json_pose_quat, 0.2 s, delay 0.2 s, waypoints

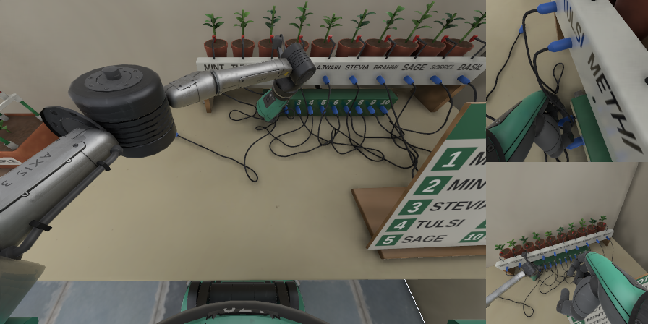R 364 -289 426, 21 62 -76, 83 -52 -20, 14, tips 17 26 106, 17 68 108, 6 43 74, -10 41 66, -22 39 60. L 641 -108 35, 45 -44 -78, 5 -86 51, 1, tips 16 -36 106, 18 -58 110, 6 -45 63, -10 -43 56, -22 -41 51. Base. Head 0 43. Camera 170 0 409, 57 0 -82, 0 -100 0
{"right": {"position": [0.364, -0.289, 0.426], "rotation": [0.243, -0.836, -0.425, -0.247], "gripper": 0.014, "thumb": [0.017, 0.026, 0.106], "index": [0.017, 0.068, 0.108], "middle": [0.006, 0.043, 0.074], "ring": [-0.010, 0.041, 0.066], "little": [-0.022, 0.039, 0.060]}, "left": {"position": [0.641, -0.108, 0.035], "rotation": [0.253, 0.939, 0.086, 0.214], "gripper": 0.001, "thumb": [0.016, -0.036, 0.106], "index": [0.018, -0.058, 0.110], "middle": [0.006, -0.045, 0.063], "ring": [-0.010, -0.043, 0.056], "little": [-0.022, -0.041, 0.051]}, "base": [0.000, 0.000, 0.000], "head": [0.001, 0.750]}

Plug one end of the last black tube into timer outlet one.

{"right": {"position": [0.366, -0.288, 0.425], "rotation": [0.245, -0.836, -0.426, -0.244], "gripper": 0.015, "thumb": [0.017, 0.027, 0.105], "index": [0.017, 0.067, 0.108], "middle": [0.007, 0.043, 0.075], "ring": [-0.010, 0.040, 0.065], "little": [-0.021, 0.039, 0.060]}, "left": {"position": [0.656, -0.112, 0.036], "rotation": [0.254, 0.938, 0.081, 0.221], "gripper": 0.000, "thumb": [0.021, -0.058, 0.092], "index": [0.024, -0.034, 0.092], "middle": [0.006, -0.046, 0.062], "ring": [-0.010, -0.044, 0.055], "little": [-0.021, -0.042, 0.050]}}
